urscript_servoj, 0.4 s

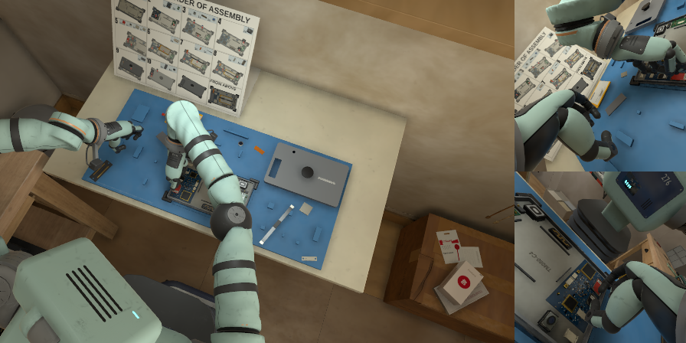R joints 97 -1 -59 35 162 -147 -61, 464 91 24, 1 0 -100, -100 1 -1, 7, tips 15 25 91, 15 52 91, 6 37 54. L joints 118 91 -110 126 90 -47 55, 485 235 94, 0 -1 -100, -91 42 0, 14, tips 14 -21 91, 14 -58 91, 5 -37 62. Torso joints 196. Base. Camera 197 -206 996, 35 10 -93, 36 -93 3
servoj([1.6887, -0.0093, -1.0308, 0.6119, 2.8245, -2.5582, -1.0630]) # right
rq_move(233) # right
set_thumb([0.015, 0.025, 0.091]) # right
set_index([0.015, 0.052, 0.091]) # right
set_middle([0.006, 0.037, 0.054]) # right
servoj([2.0673, 1.5891, -1.9118, 2.2077, 1.5684, -0.8263, 0.9620]) # left
rq_move(210) # left
set_thumb([0.014, -0.021, 0.091]) # left
set_index([0.014, -0.058, 0.091]) # left
set_middle([0.005, -0.037, 0.062]) # left
set_torso([0.196])
set_base([0.000, 0.000, 0.0000])

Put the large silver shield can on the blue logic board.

servoj([1.7104, -0.0218, -1.0314, 0.5802, 2.8485, -2.5757, -1.0589]) # right
rq_move(236) # right
set_thumb([0.015, 0.026, 0.091]) # right
set_middle([0.006, 0.037, 0.061]) # right
servoj([2.0673, 1.5879, -1.9118, 2.2074, 1.5680, -0.8265, 0.9632]) # left
rq_move(209) # left
set_thumb([0.014, -0.020, 0.091]) # left
